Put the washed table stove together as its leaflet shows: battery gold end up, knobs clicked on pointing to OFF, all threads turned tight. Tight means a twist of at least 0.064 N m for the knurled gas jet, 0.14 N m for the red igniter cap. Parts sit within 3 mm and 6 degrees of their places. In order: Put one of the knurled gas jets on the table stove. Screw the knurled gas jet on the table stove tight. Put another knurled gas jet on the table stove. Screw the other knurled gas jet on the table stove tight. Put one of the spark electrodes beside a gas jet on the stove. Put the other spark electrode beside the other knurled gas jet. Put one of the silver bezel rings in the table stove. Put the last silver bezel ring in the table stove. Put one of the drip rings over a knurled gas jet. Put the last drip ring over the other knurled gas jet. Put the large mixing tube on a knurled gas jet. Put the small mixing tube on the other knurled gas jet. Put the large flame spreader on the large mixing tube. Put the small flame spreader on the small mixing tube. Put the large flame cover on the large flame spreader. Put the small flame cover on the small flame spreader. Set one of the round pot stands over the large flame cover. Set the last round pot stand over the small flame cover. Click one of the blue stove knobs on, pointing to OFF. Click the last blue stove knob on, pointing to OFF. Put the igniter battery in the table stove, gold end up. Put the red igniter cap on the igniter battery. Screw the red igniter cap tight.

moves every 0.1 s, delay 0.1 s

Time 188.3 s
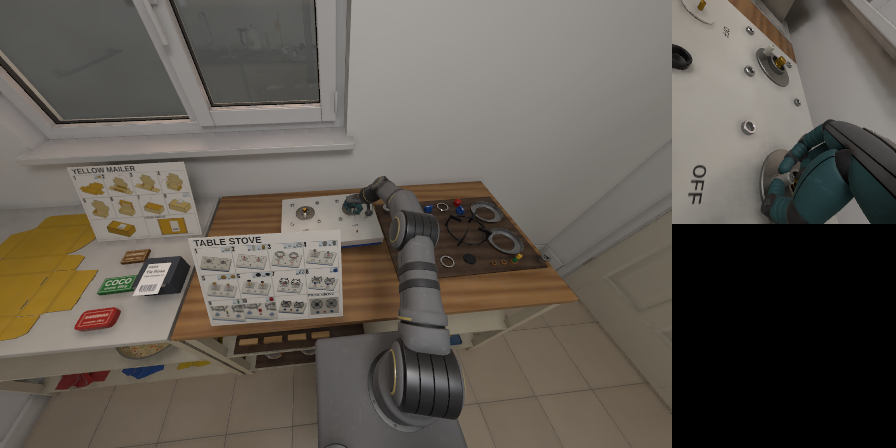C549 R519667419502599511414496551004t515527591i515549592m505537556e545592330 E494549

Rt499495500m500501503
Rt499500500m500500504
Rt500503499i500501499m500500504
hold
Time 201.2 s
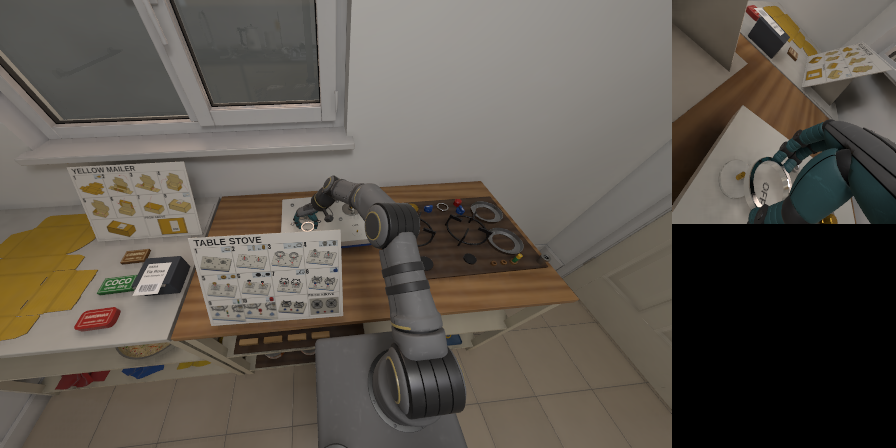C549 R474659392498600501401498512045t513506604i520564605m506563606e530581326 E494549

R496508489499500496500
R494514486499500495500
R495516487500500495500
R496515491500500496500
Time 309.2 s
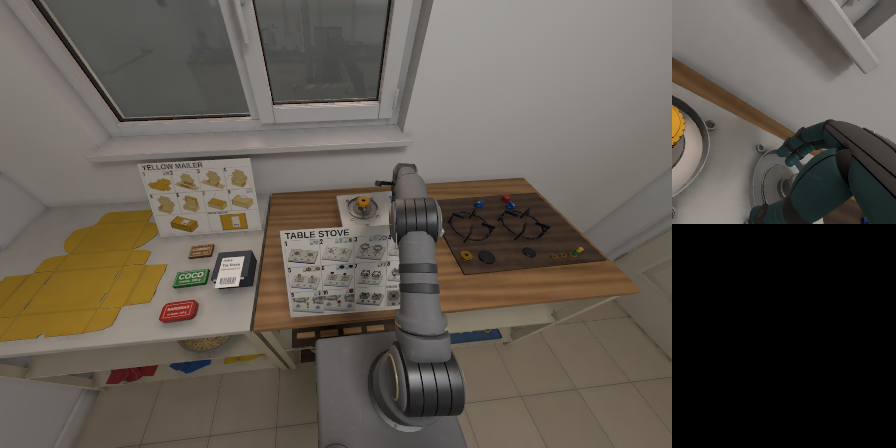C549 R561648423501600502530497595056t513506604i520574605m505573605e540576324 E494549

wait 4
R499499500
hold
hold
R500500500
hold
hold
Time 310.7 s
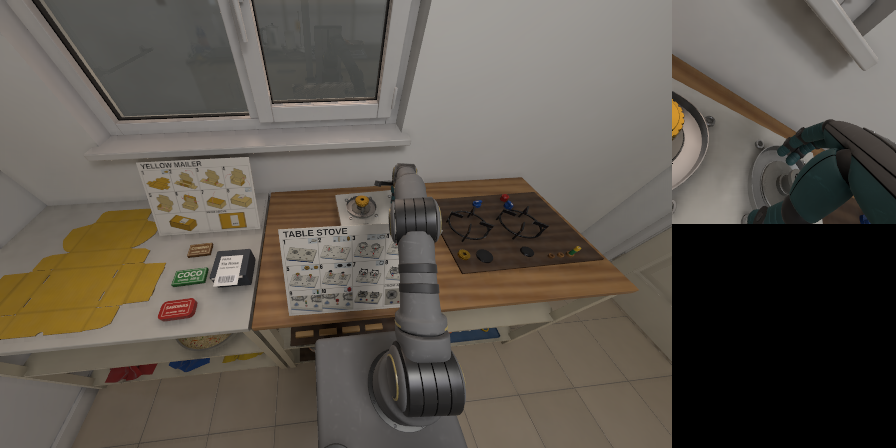C549 R561648423501600502530498595058t513504605i520575605m505575605e540576323 E494549

B465461500
B459455501
B455451501
B452448501
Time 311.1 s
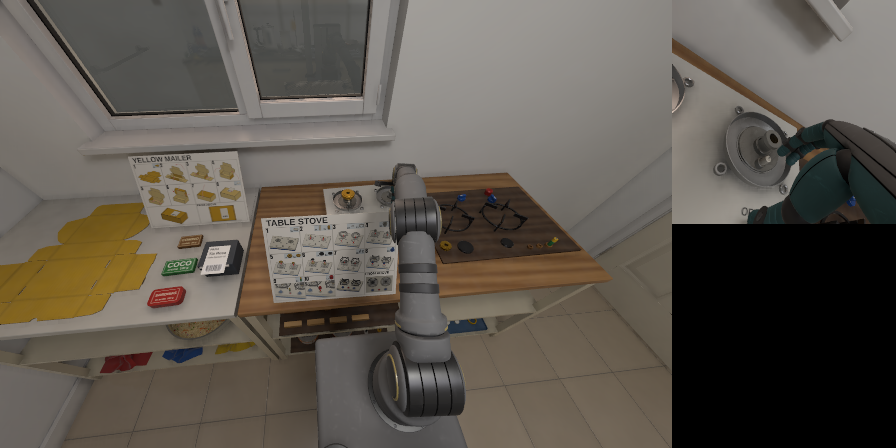C549 R561648423501600502530498595058t513504605i520575605m505575605e540576323 E494549

B451446500
B451446500
B452447500
B454450501
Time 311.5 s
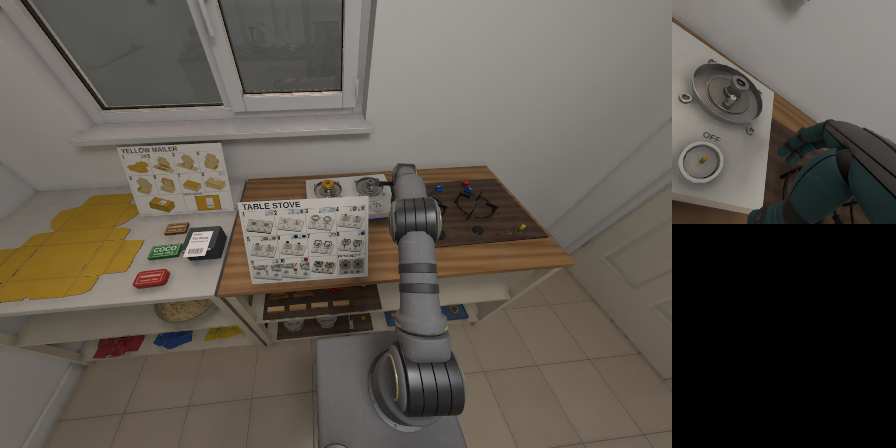C549 R561648423501600502530497595058t513504605i520575605m505575605e539576324 E494549

B458454501
B463460500
B469466500
B476474500
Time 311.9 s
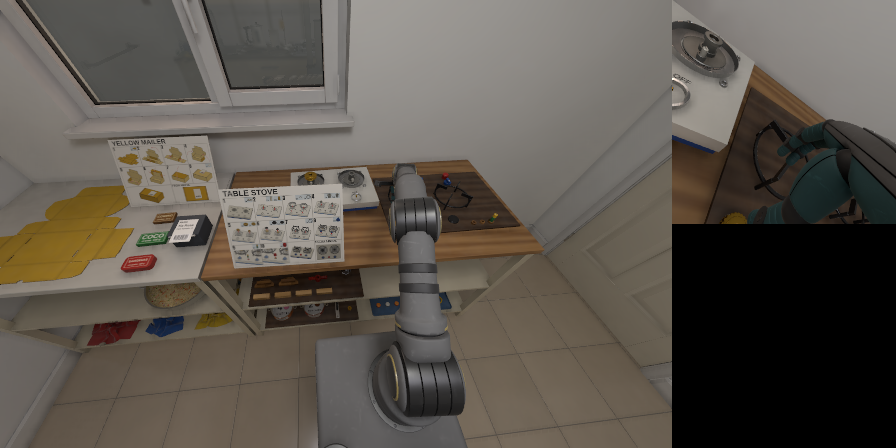C549 R560648423501600503530497595058t513504605i520575605m505575605e539576324 E494549

B484482500
B492491500
hold
hold
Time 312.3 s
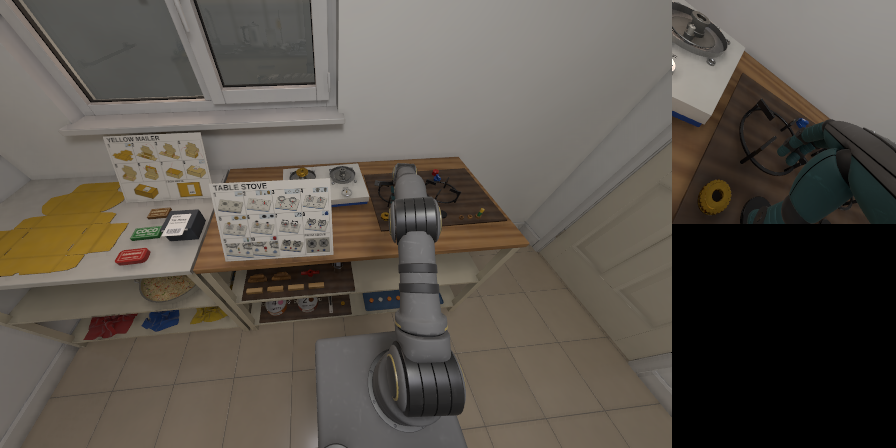C549 R560648423500600503530497595058t513504605i520575605m505575605e539576324 E494549

hold
hold
R500508501
R498519503
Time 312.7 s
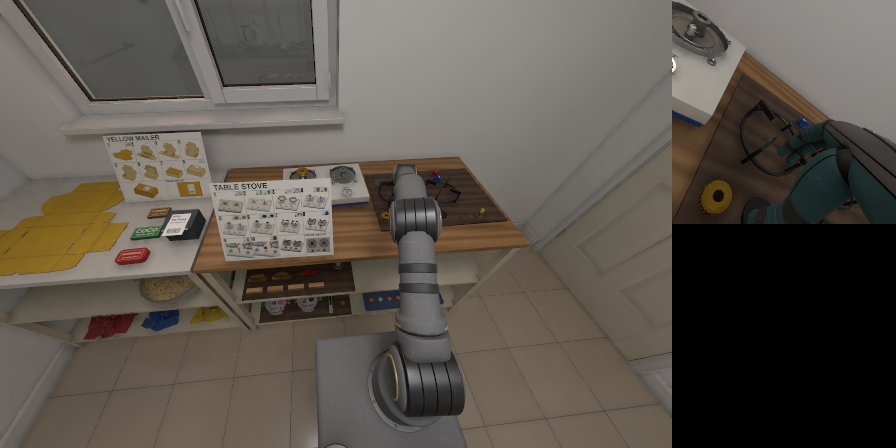C549 R561648423501600502530497595058t513504605i520575605m505575605e540576324 E494549

R496535505
R496547506
R496555505
R497556504
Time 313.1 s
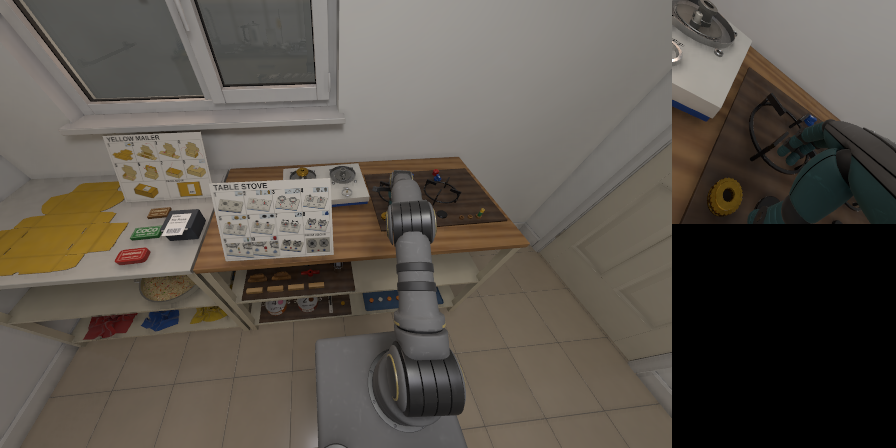C549 R560658425501600502530498595058t513504605i520575605m505575605e539582327 E494549

R498549502
R499539501
R500527500
R501518500
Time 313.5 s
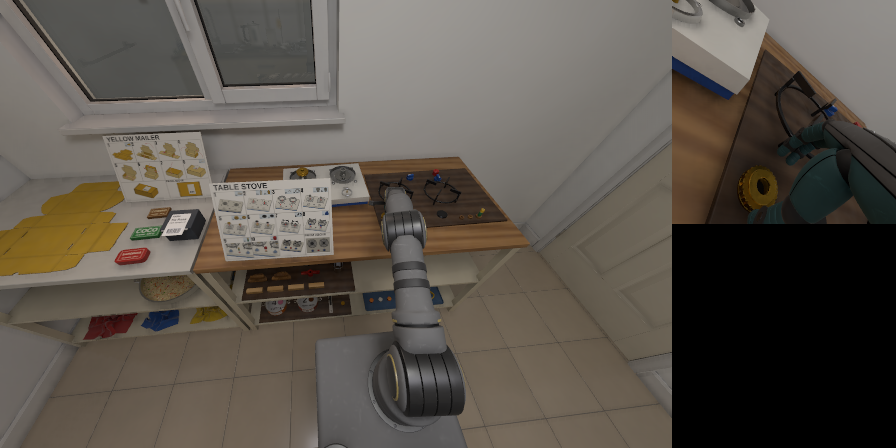C549 R559675426501600502530498595058t513504605i520575605m505575605e539593330 E494549

R501510500
hold
hold
hold
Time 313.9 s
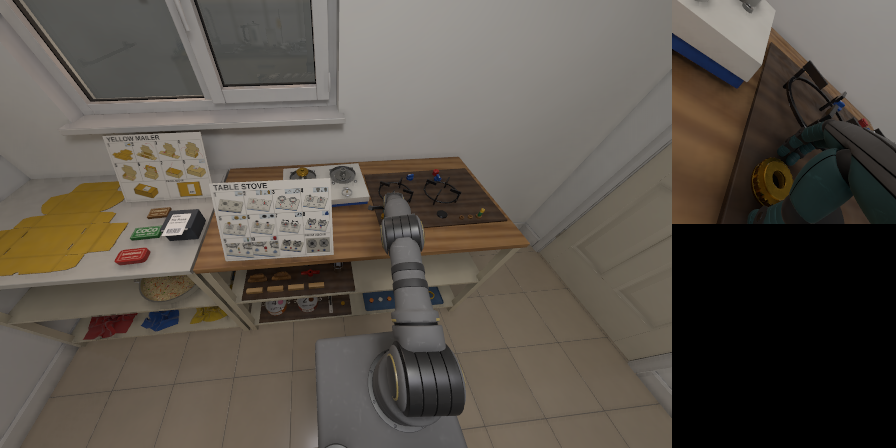C549 R559680426501600502530498595058t513504605i520575605m505575605e540596331 E494549

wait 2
Rt500505500i500496500m500495500
hold
Rt500505500i500496500m500495500
Rt500504500i500496500m500495500
Rt500504500i500496500m500495500
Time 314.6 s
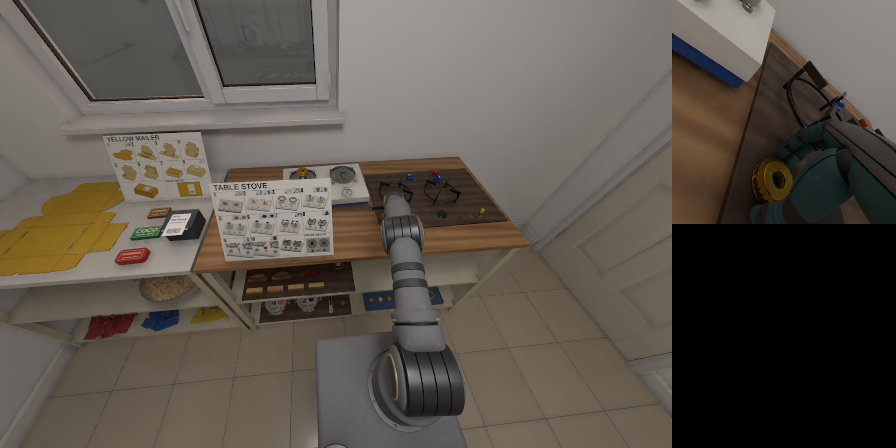C549 R559680426501600502530498595050t513508605i520571605m505570605e540596331 E494549

Rt500504500i500495500m500495500
Rt500504500i500495500m500495500
Rt500504500i500495500m500498500
Rt500499500i500495500m500500499
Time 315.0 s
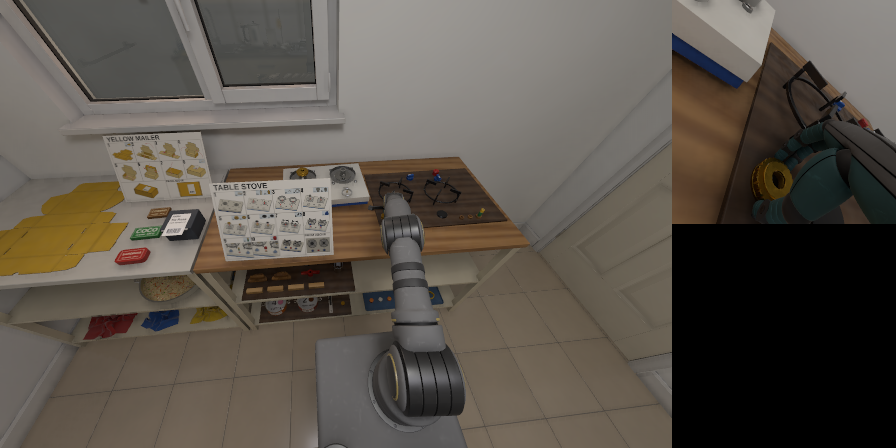C549 R559680426501600502530498595042t513512605i520567606m505566605e540596331 E494549

R500500499t500501500i500499500m500499500
Rt500510499i500496499m500494499
Rt501520496i499492498m500490498
Rm500491498
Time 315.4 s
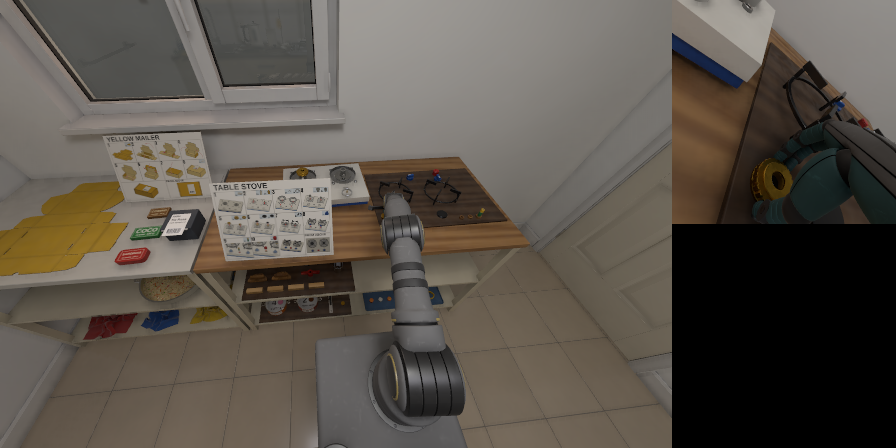C549 R559680426501600502530498595041t513511605i520564606m505565605e540596331 E494549

Rt502519496i499491498m500490497
hold
Rt502519496i499490498
Rt502520496
Rm500489497
Rt502521495
Ri498490498
Rt502522495i498489498
hold
Rt502523495m499488497
hold
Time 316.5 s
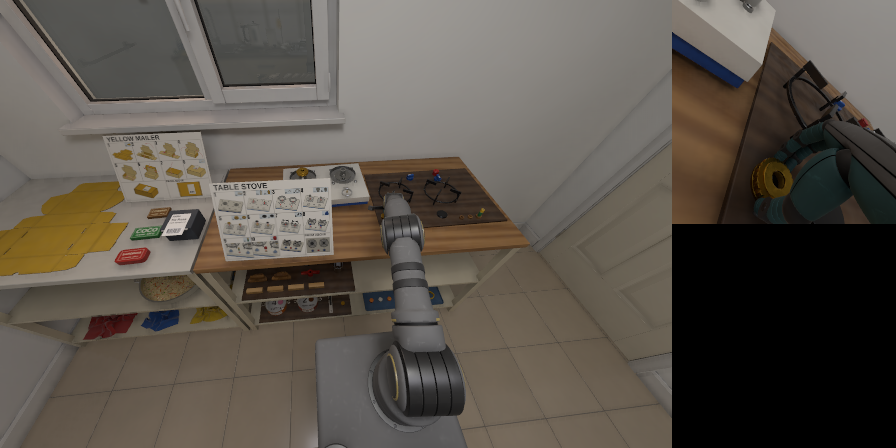C549 R559680426501600502530498595037t513514604i520563605m506563605e540596331 E494549

R501493500t502524494i498488498
R502482501m500488496
R504465501t502525494
R508449502
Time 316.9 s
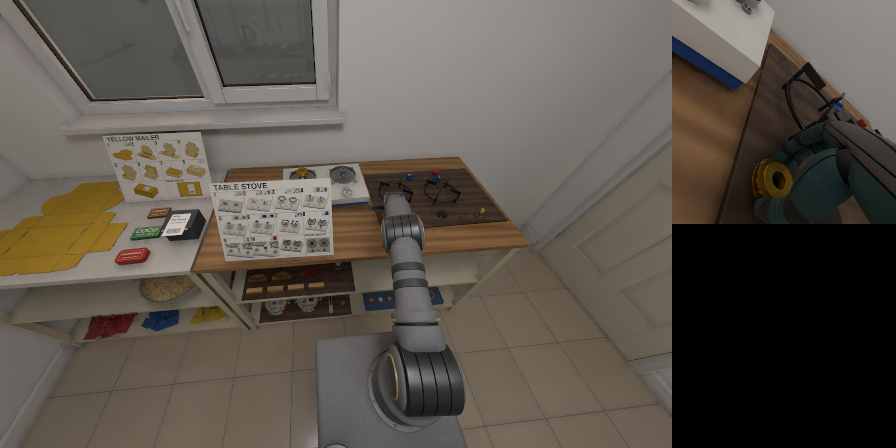C549 R559678426501600502530498595037t513514604i520563605m505563605e540595331 E494549

R511438502
R513434503
R511442502
R508456502
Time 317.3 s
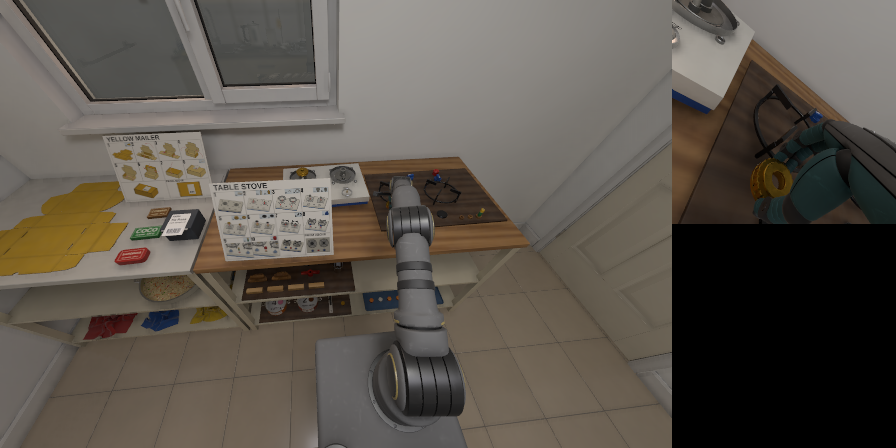C549 R561663426501600503530497595037t513514604i520563605m505563605e541585328 E494549

R505473501
hold
R501495500
hold
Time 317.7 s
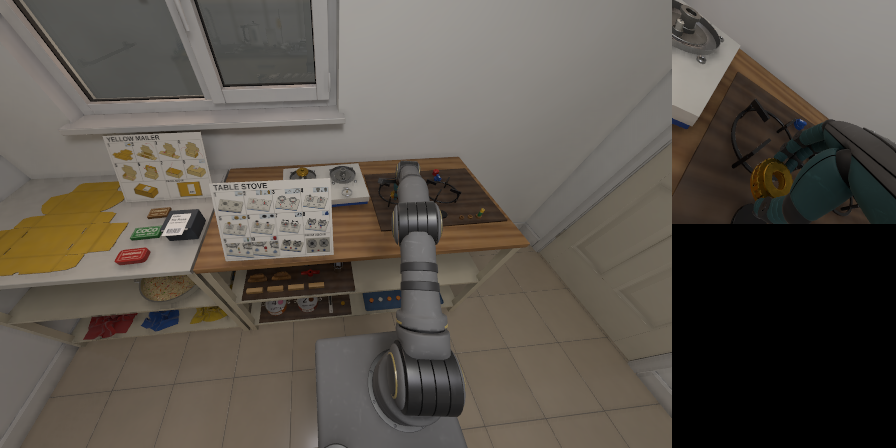C549 R564649427501600502530497595037t513514604i520563605m505563605e542581326 E494549

hold
hold
B502501500
B509506500
B519513500
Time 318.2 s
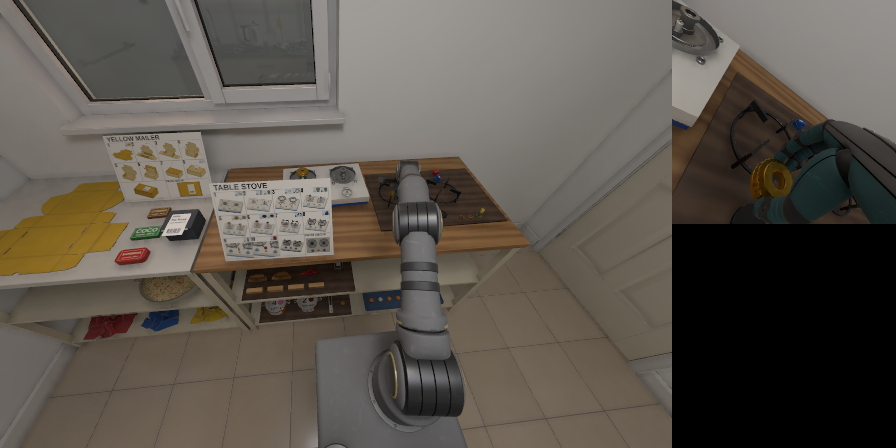C549 R564648427501600502530497595037t513514604i520563605m505563605e542581326 E494549

B530520500
B540526500
B547532500
B553536500
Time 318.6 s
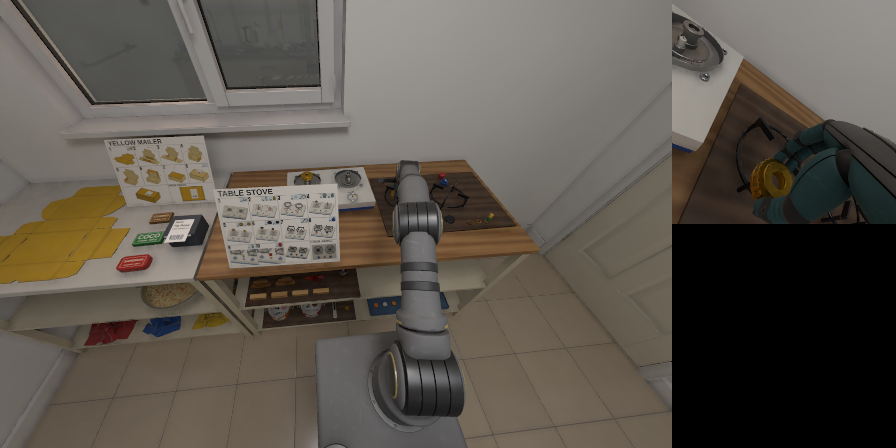C549 R564648427501600503530497595037t513514604i520563605m505563605e542581327 E494549

B557538500
B559539500
B558539500
B556537500
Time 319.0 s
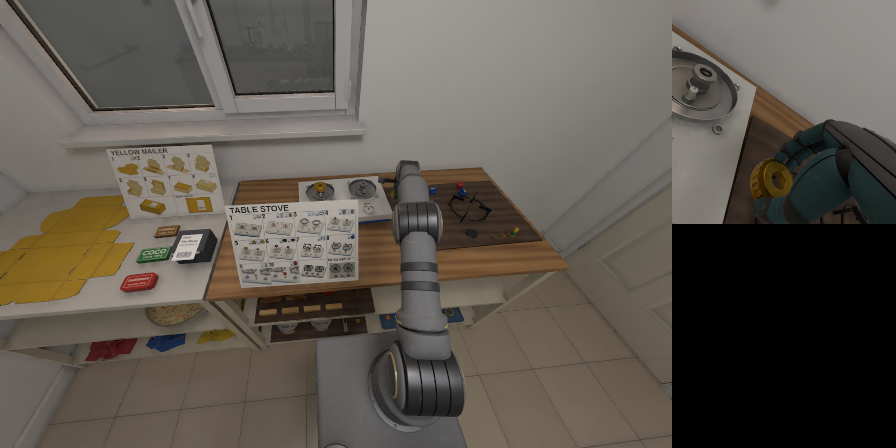C549 R564648427501600502530498595037t513514604i520563605m505563605e542581326 E494549

B551534500
B545530500
B536524500
B527518500
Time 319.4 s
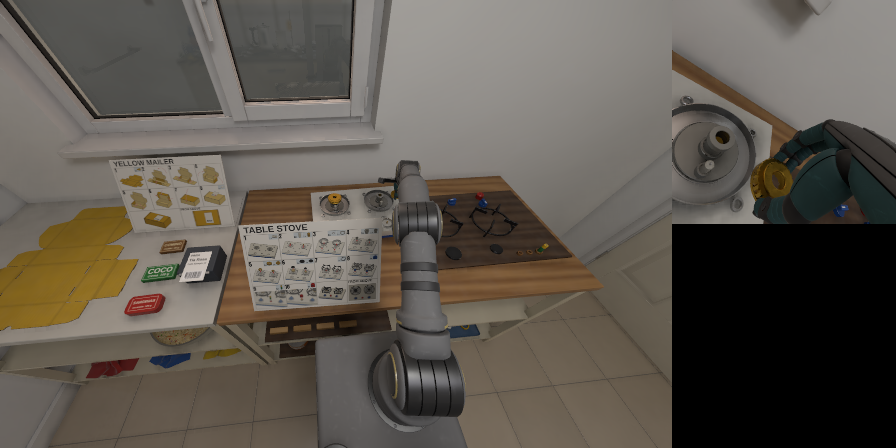C549 R564648427501600502530498595037t513514604i520563605m505563605e543581326 E494549

B516510500
hold
hold
hold
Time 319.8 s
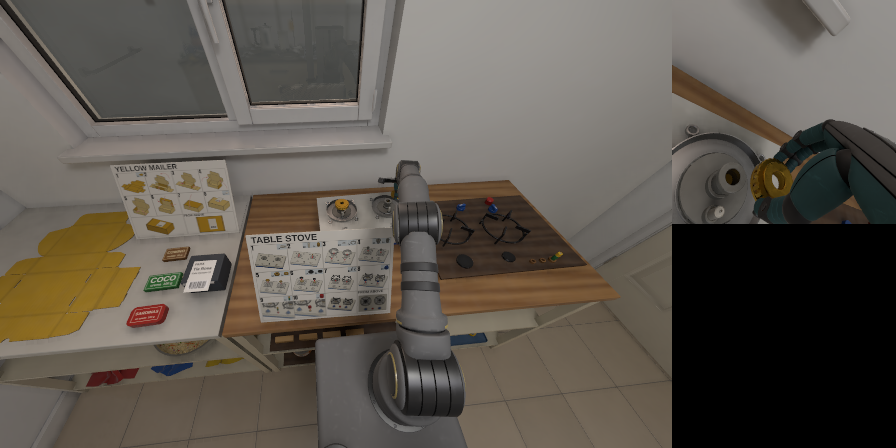C549 R564648427501600502530498595037t513514604i520563605m505563605e543581325 E494549

hold
hold
Rt501525493
hold
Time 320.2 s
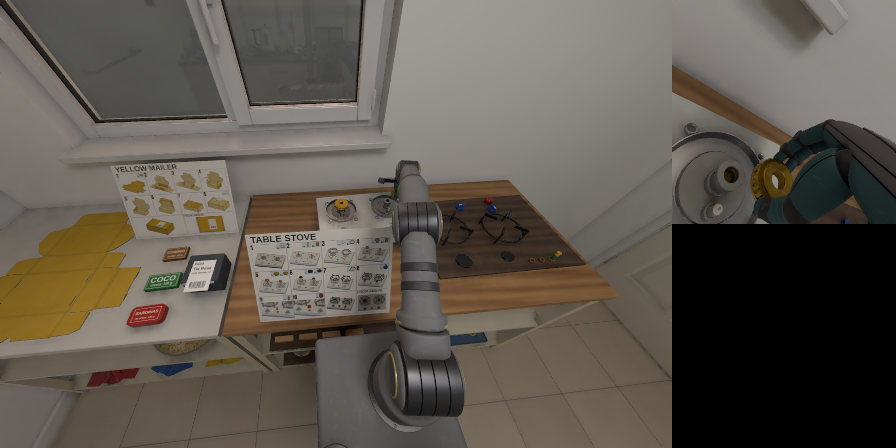C549 R564648427501600502530498595037t513514604i520563605m505563605e542581326 E494549

hold
R494504504497500501500
R487510508494500502500
R483516510492500502500
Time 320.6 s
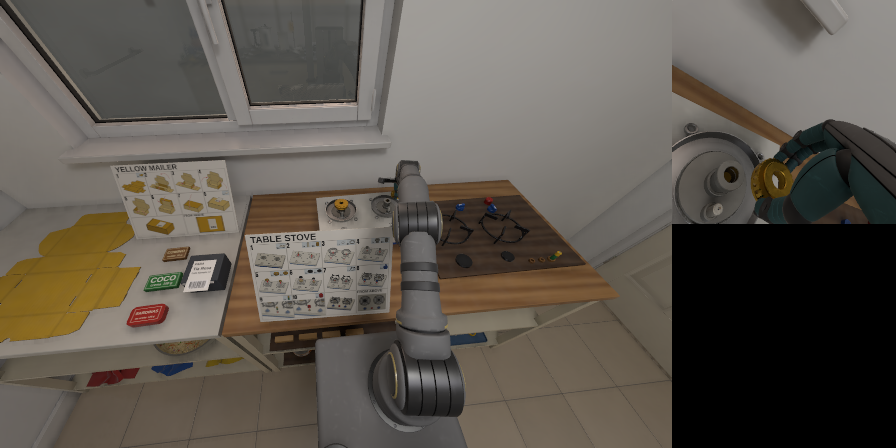C549 R564648427500600502530498595037t512514604i520563605m505563605e542582326 E494549

R484519509493500502500
R489517506
R494515503498500501500
R498510501
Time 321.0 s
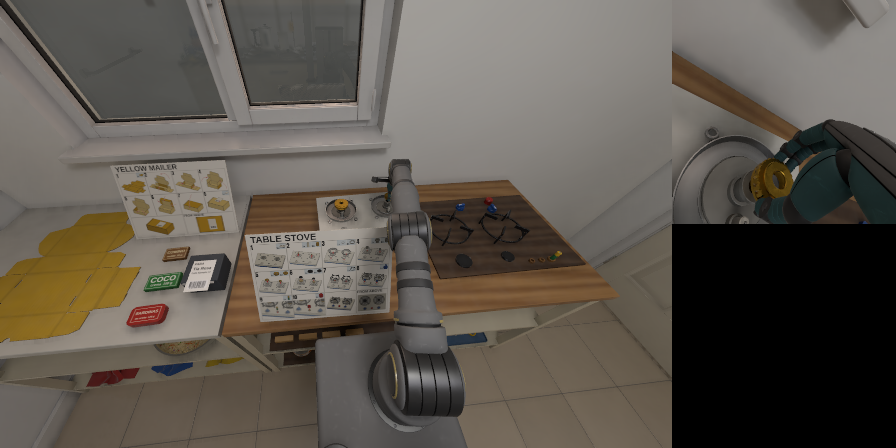C549 R559653430498600494530506595037t512514604i520563605m505563605e542594330 E494549

R500507500
R501504500
R501502499
R500500499
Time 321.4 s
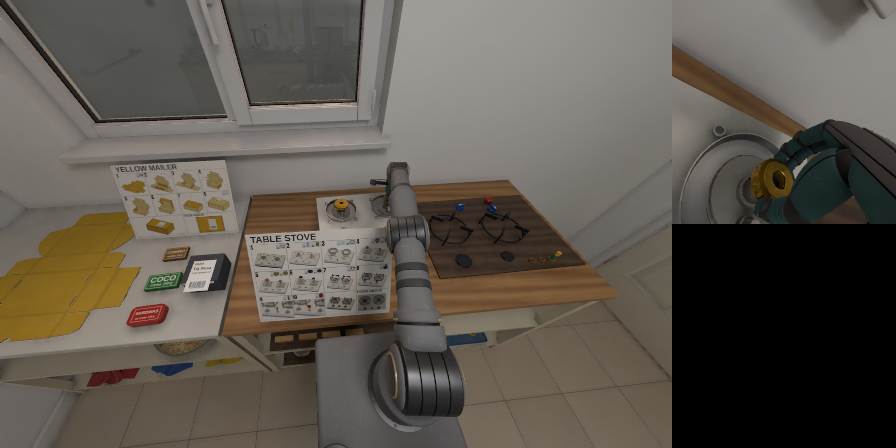C549 R558657430498600493530507595037t512514604i520563605m505563605e543596331 E494549

R499499498
R499499497
hold
R500500497503500499500
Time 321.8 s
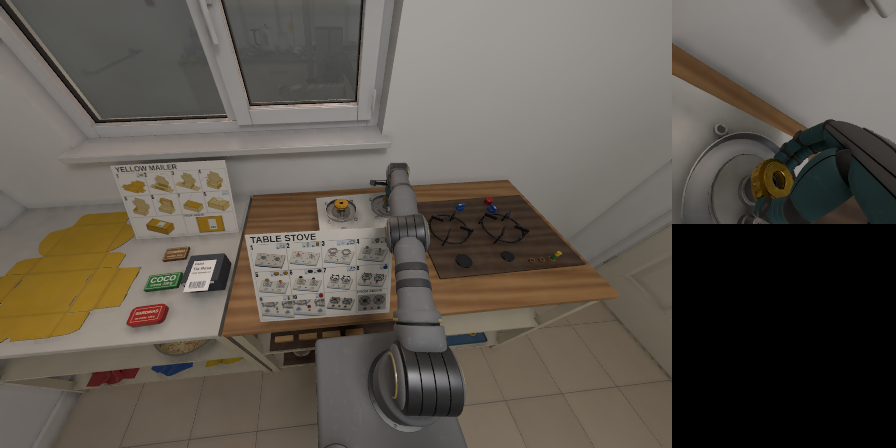C549 R557658430498600493530507595037t512514604i520563605m505563605e542595331 E494549

R500500497506500498500
R500500498508500498500
R500499499507500498500
hold
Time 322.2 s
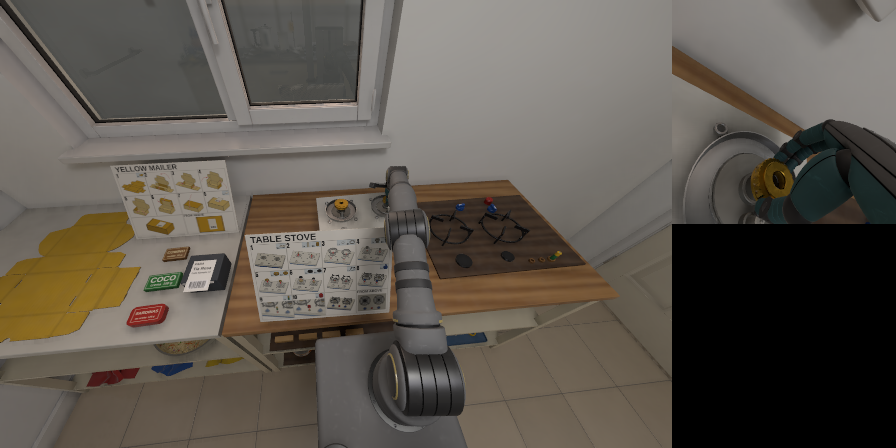C549 R557658429499600498530502595037t512514604i520563605m505563605e540589329 E494549

R500499500502500499500
hold
hold
hold
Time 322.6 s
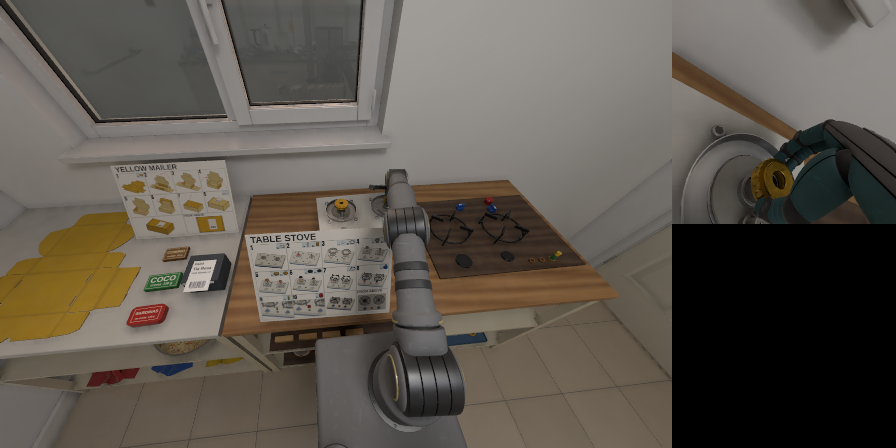C549 R557658429501600502530498595037t512514604i520563605m505563605e539587329 E494549

Rt501519496i499490498m501490497
Rt500506499i500497499m500496499
Rt500499500i500501500m500501500
Rt500499500i500502500
Rt500499500i500502500m500502500
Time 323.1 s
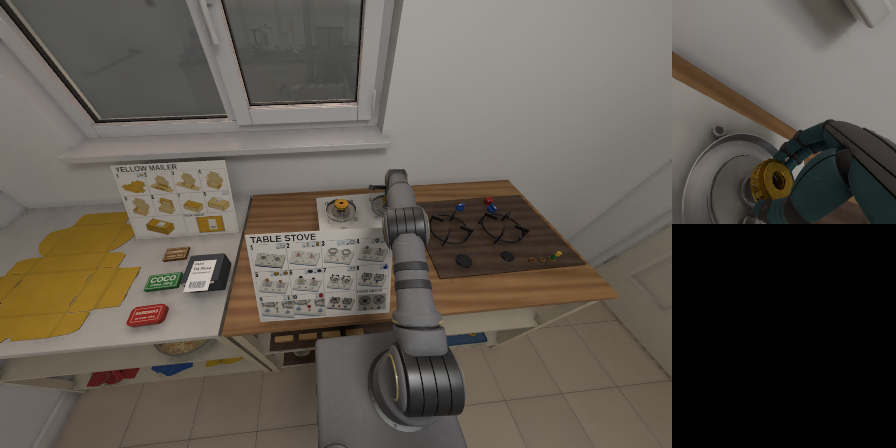C549 R557658429501600502530498595039t512512604i520563605m505564605e539587329 E494549

Rt500499500i500503500m500502500
Rt500495500i500505500m500506500
Rt501494500i500507500m500507500
Rt501496500m500505500
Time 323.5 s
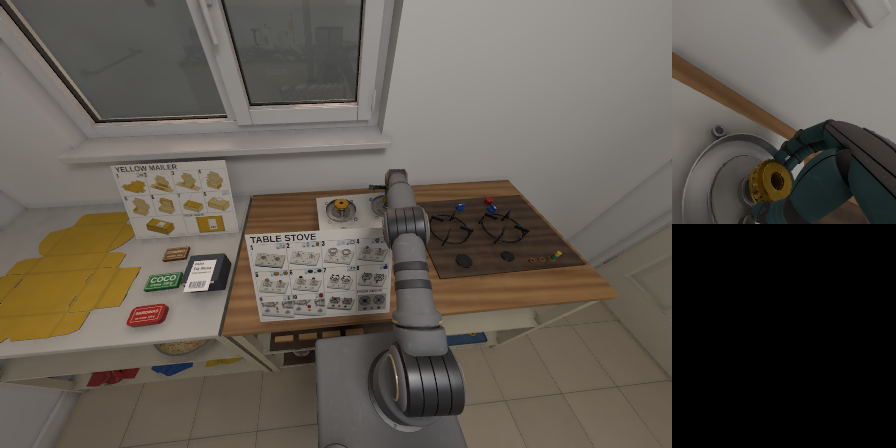C549 R557658429501600502530498595043t512511604i520566605m505566605e539587329 E494549

Ri500503500
R501498500
R501488500
R503476498500501500500t500498500i500502500m500503500
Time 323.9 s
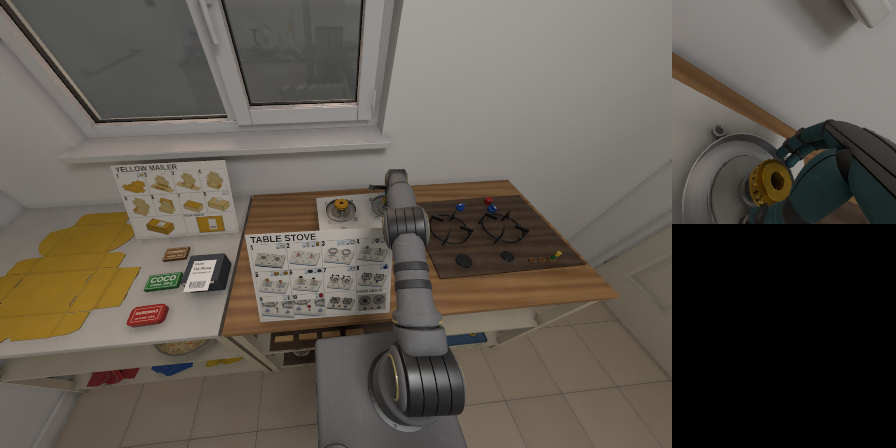C549 R557658429501600502530498595053t513506604i520572605m505572605e539587329 E494549

R513471487500506500500t500492500i500508500m500508500
R526475474500512500500t500490500i500510500m500510500
R540485462500519500500
R547492455500522500500
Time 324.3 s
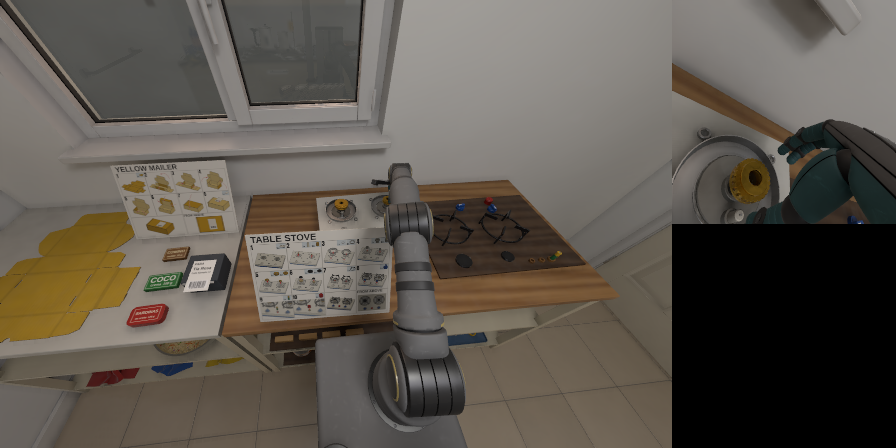C549 R561650426501600502536498593066t513500604i520579606m505579605e539581326 E494549

R550497451500524500500
R552499450500524500500
R552500450500525500500
R552501450499525500500
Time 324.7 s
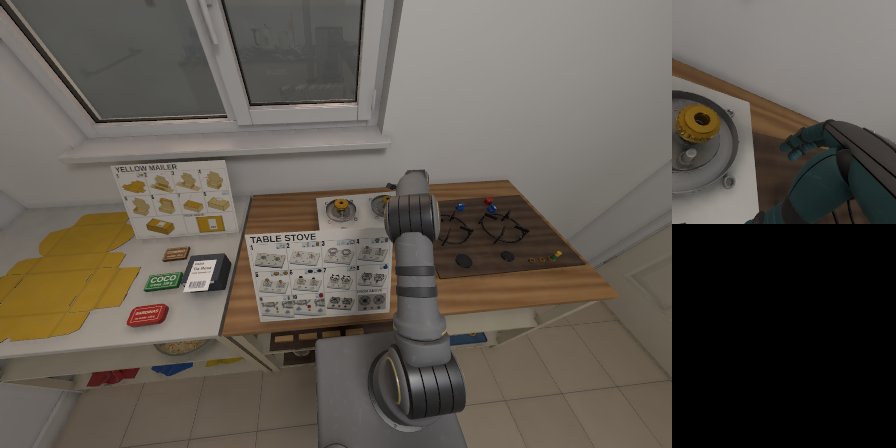C549 R575648413501600503556497583074t513496604i520582605m505582605e536570320 E494549

R552500450499525500500
R552500450499525500500
R552500450499525500500
R552500451499525500500
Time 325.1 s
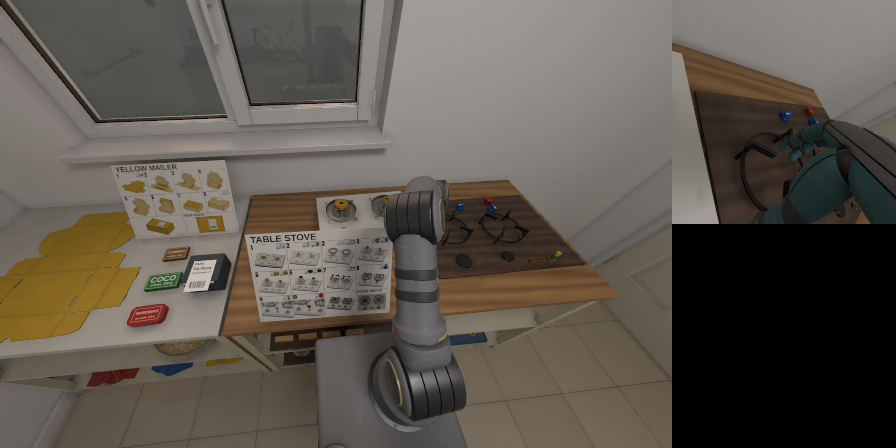C549 R594648394501600502579498561074t513496604i520582605m505582605e536566317 E494549

R551500451499524500500
R551501451500524500500
R548505453500524499500
R543511458500523499500
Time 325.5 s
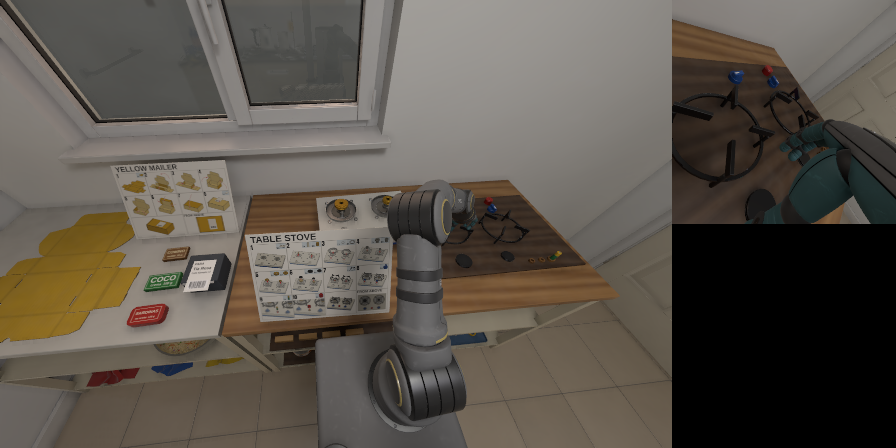C549 R612648377501600501593498536074t513496604i520582605m505582605e538566316 E494549

R534526468499517499500
R524539478499511500500
R514541487
R506533494
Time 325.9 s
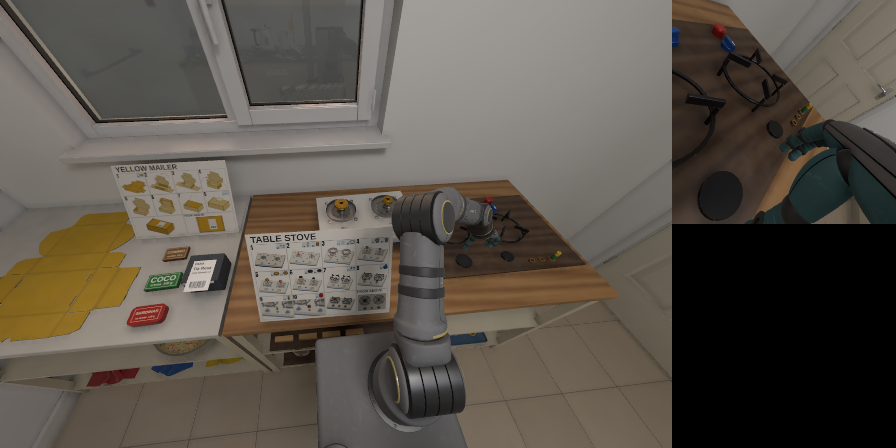C549 R625655365502600501599498514074t513496604i520582605m505582605e541570320 E494549

R501518498
R500508500
hold
hold
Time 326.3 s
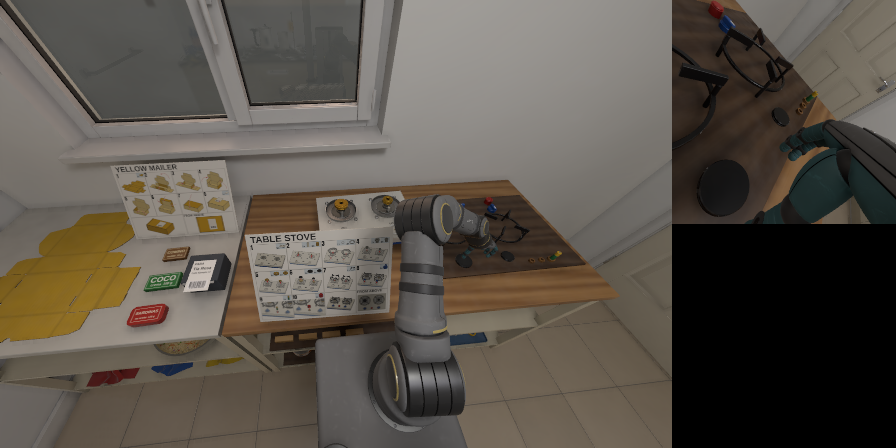C549 R626664363502600500599498512074t513496604i520582605m505582605e543575323 E494549

hold
R499505504
R498513509
R497525513
R497533515
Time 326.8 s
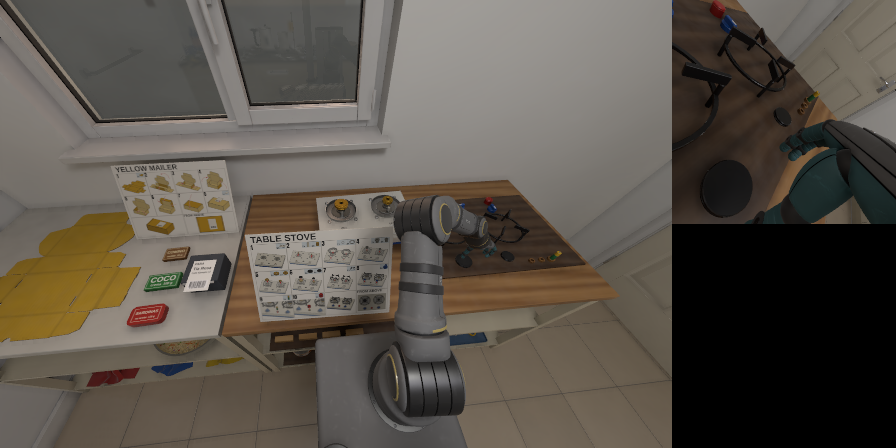C549 R626666364502600500599498513074t513496604i520582605m505582605e543576324 E494549

R498534512
R499529507
R500521502
R500514501
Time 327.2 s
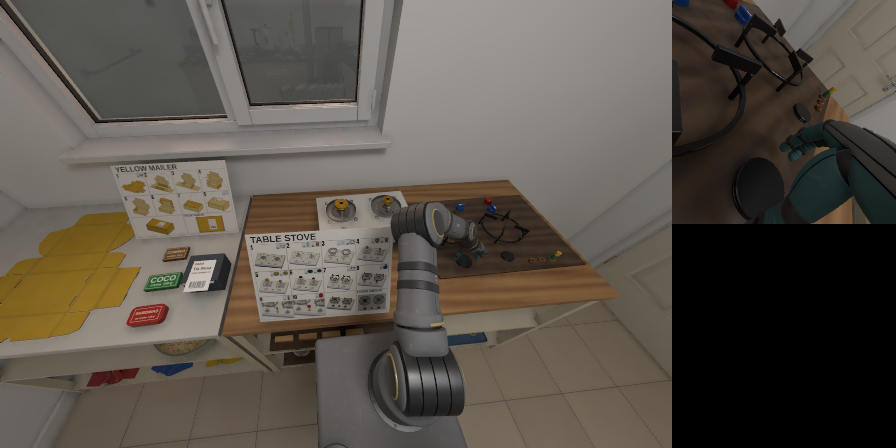C549 R625676368502600500599498513074t513496604i520582605m505582605e544585328 E494549

R500508500
hold
R500501500
hold
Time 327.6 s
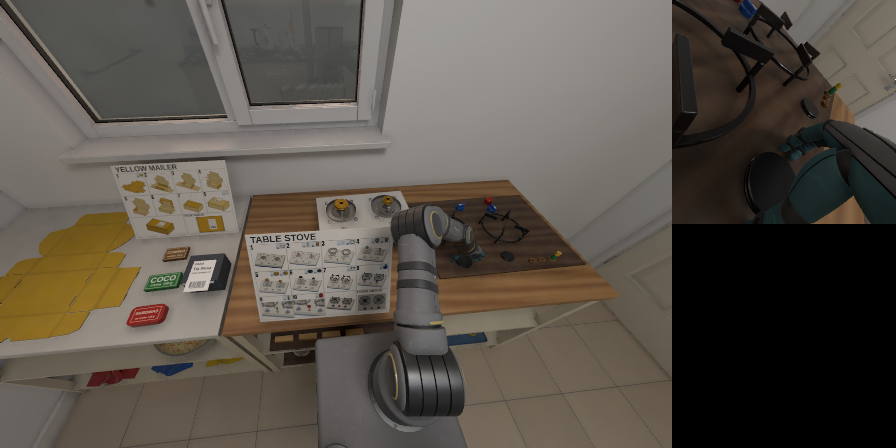C549 R625680368502600500599498513074t513496604i520582605m505582605e545588329 E494549

hold
Rt500506500i500496500m500495500
R500500500
Rt500506500i500496500m500495500
Rt500506500i500496500m500495500
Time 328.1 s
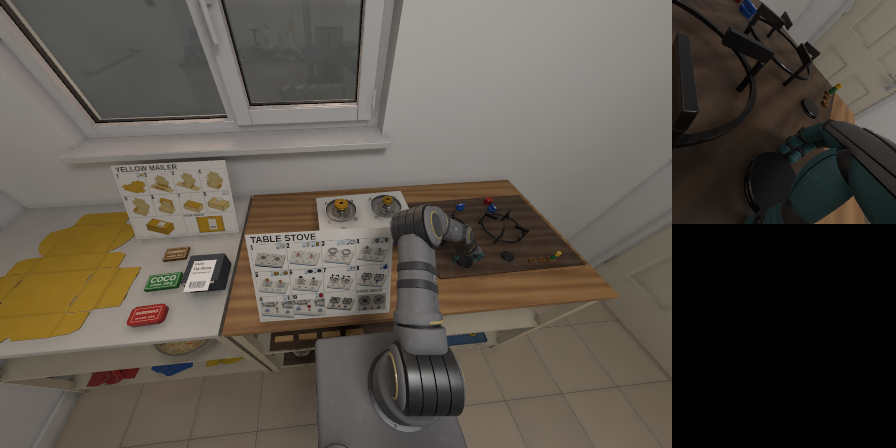C549 R625680368502600500599498513067t513500604i520579606m505579605e545588329 E494549

Rt500506500i500496500m500495500
Rt500506500i500496500m500495500
Rt500506500i500496500m500495500
Rt500502500i500496500m501500500
Rt500501500i500496500
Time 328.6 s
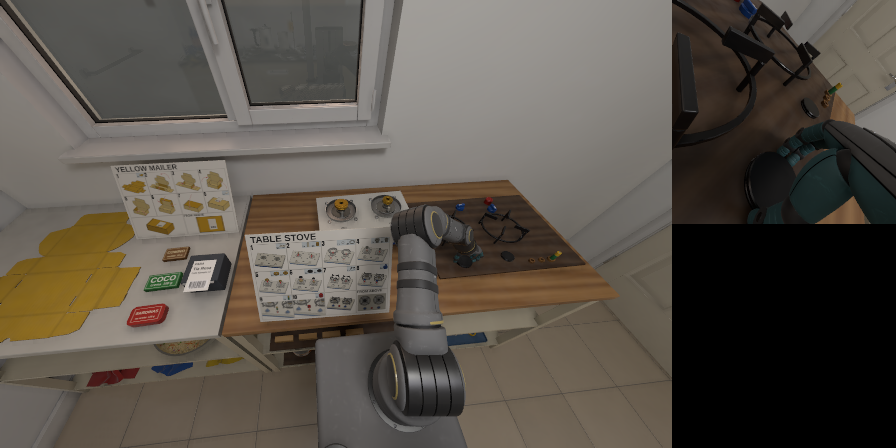C549 R625680368502600500599498513056t513504604i520573605m505573605e545588329 E494549

Rt500503501i499500500m500499500
Rt500508500i500499500m500496499
Rt500513500i500497500m500494499
Rt500513499i500495500
hold
Ri499495500m500494500
Rt500512500
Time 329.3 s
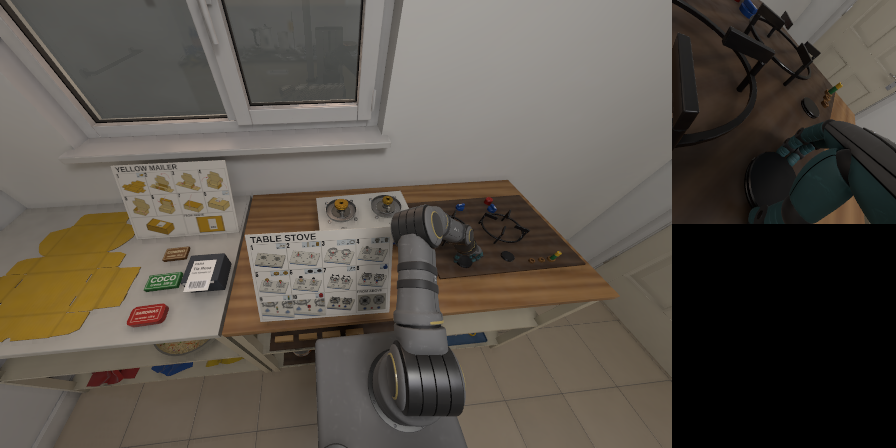C549 R625680368502600500599498513054t513506604i520572605m506573605e545587329 E494549

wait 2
R500489500500499500500
R500476500500497500500
R499456500500493499500
R497442501500489499500
R489436505500485500500
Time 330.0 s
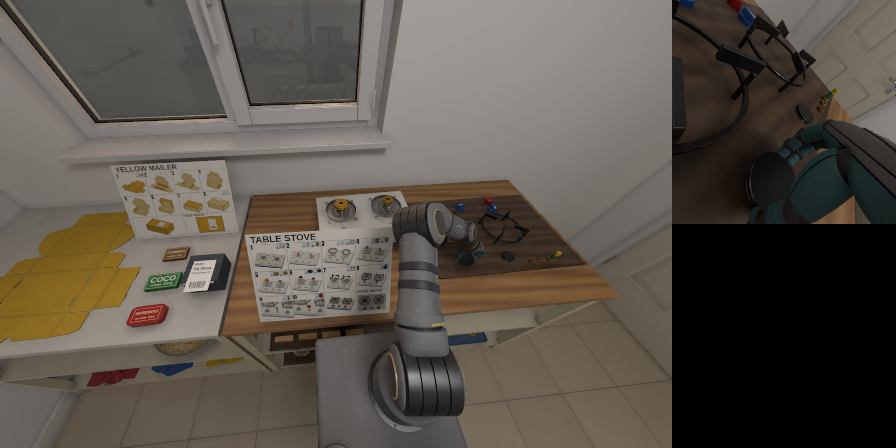C549 R625676368502600500599498515054t513506605i520572605m506573606e544582327 E494549

R480437509500483500500
R466448516500481500500
R455460521500481500500
R445475526500482501500
